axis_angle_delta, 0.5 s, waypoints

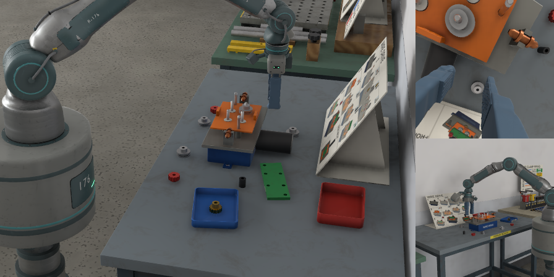R 598 376 123, -1 8 -100, -19 98 8, 48. Base. Camera 867 -1450 941, -22 86 -46, 97 25 2

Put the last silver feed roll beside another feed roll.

position: -6.4 -4.6 2.7; rotation: -0.01 0.07 -1.00 8.1
base: 0.0 0.0 0.0
